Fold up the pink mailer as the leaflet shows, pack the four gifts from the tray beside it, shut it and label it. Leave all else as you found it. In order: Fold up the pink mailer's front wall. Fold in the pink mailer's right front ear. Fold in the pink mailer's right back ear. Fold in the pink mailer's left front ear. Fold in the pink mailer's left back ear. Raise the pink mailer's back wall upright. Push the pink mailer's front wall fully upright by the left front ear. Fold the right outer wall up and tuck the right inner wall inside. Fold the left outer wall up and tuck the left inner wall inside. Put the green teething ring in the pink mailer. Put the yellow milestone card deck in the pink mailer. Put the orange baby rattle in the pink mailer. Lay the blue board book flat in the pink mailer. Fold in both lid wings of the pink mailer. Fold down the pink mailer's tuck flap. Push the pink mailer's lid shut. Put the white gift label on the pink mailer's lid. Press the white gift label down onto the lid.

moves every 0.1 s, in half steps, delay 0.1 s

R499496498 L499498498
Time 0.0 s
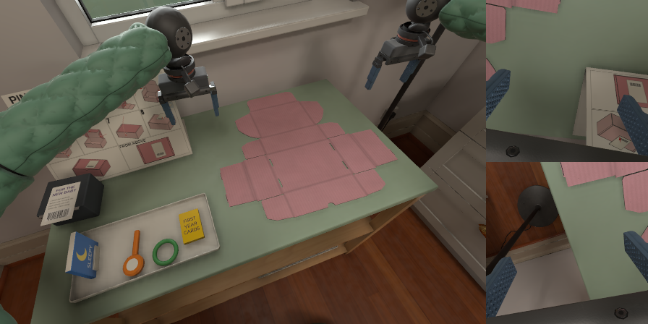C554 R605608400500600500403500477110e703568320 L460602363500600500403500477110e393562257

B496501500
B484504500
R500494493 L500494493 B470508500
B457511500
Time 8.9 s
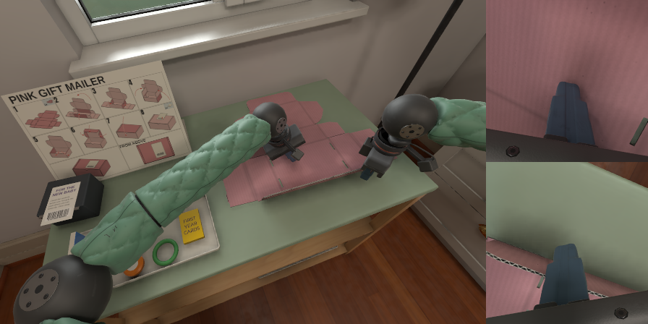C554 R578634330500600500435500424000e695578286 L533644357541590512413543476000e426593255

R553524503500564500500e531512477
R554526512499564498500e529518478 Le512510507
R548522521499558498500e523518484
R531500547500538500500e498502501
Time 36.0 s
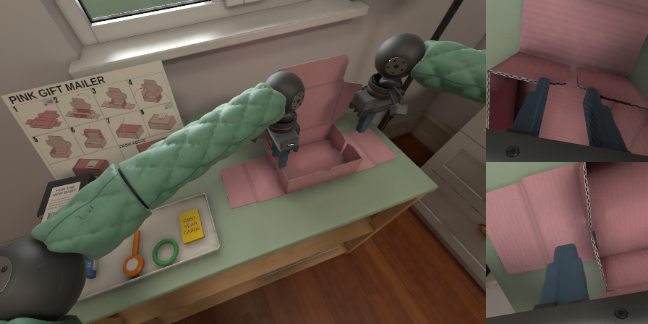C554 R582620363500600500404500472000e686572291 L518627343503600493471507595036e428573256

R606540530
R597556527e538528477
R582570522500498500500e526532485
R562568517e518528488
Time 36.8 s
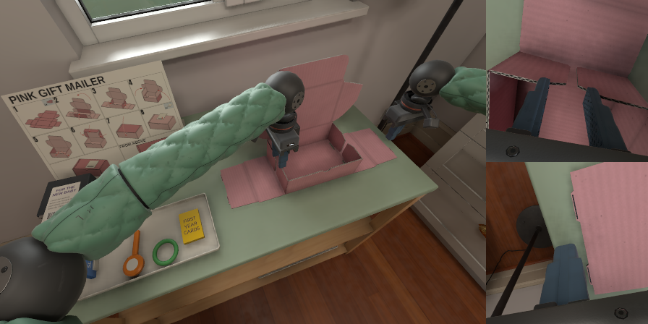C554 R615642373500600500404500471000e702582281 L518627343503600493471507595036e428573256

hold
R494508499
R489516498
R491514497
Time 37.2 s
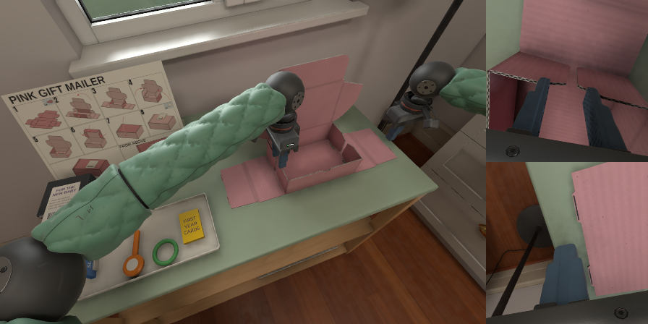C554 R614643373500600500404500471000e702582281 L518627343503600493471507595036e428573256

R493508497
R489502495
R484498494
R488496496
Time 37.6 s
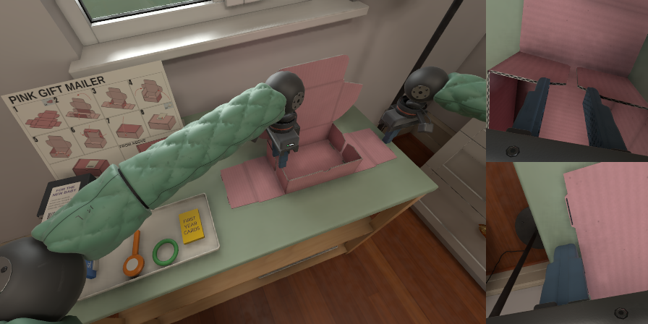C554 R613645373500600500404500471000e701584282 L518627343503600493471507595036e428573256

R493492497
R493482497
R492474496
R487464494
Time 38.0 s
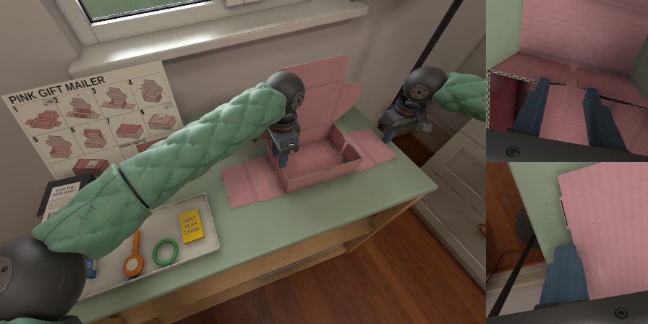C554 R612644373501600500404501471000e701583282 L518627343503600493471507595035e428573256

R482458495
R478458493e485488510
R474460491e483486511
R466464489
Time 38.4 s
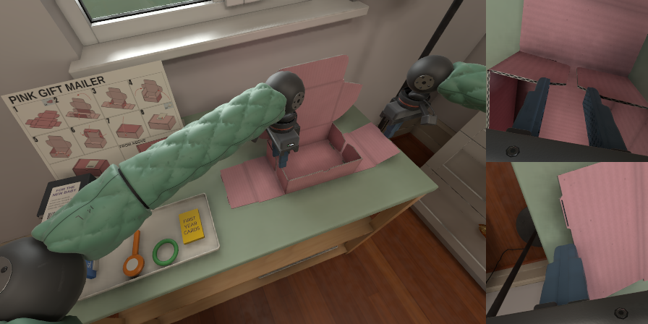C554 R610637372501600500404501471000e700580283 L518627343503600493471507595036e428573256

R461470488499500503500
R448478484497500509500
R446492483495500518540
R467516491494500523540
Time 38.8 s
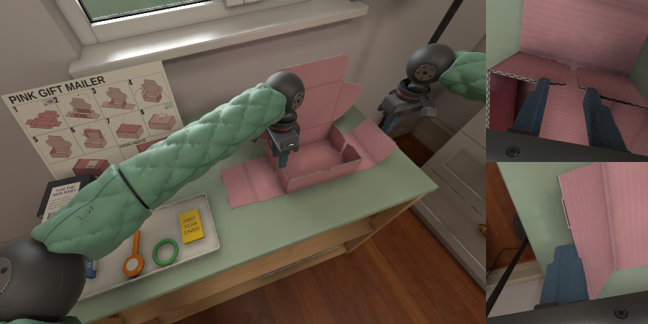C554 R603629370499600499404499471000e697578285 L518627343503600493471507595036e428573256

R498526497494500523540
R506518498497500517540
R502504499498500508539
hold
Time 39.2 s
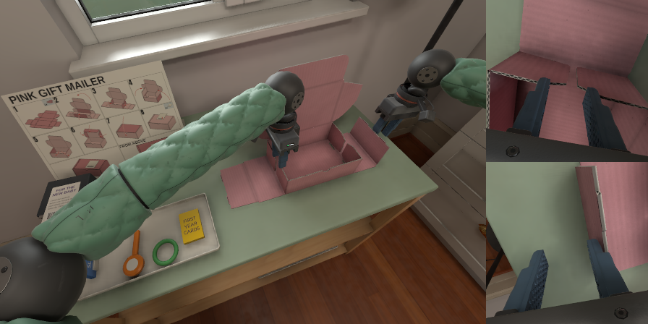C554 R600633369484599495406483472049e699583283 L518627343503600493471507595035e428573256

hold
hold
hold
R476486492496500515500
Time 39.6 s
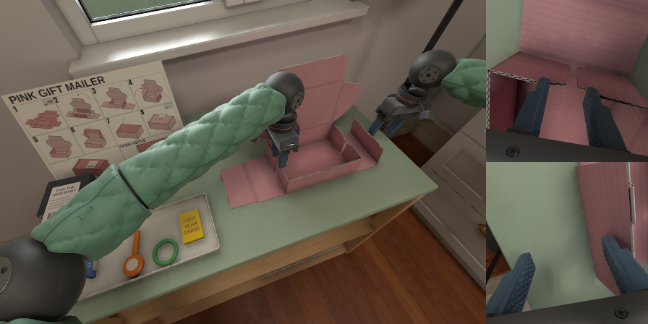C554 R600633369483598495406482471069e699583283 L518627343503600493471507595036e428573256

R454474485491500533500e496516505
R445474482490500535500
R440478482491500533500
R433486479492500527500
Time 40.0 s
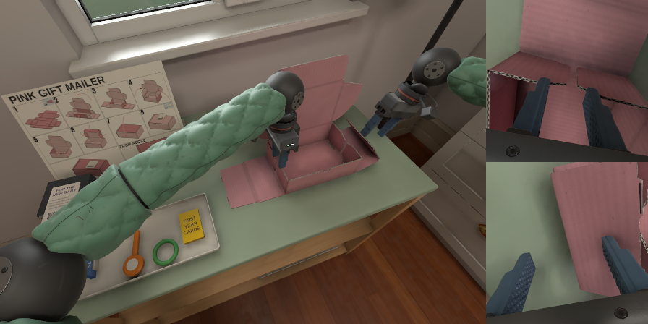C554 R591629366463592489412462473069e700585283 L518627343503600493471507595035e428573256

R433494479494500521500
R435498478498500511500
R436500480e468506521
R439506481501500497500e462498526
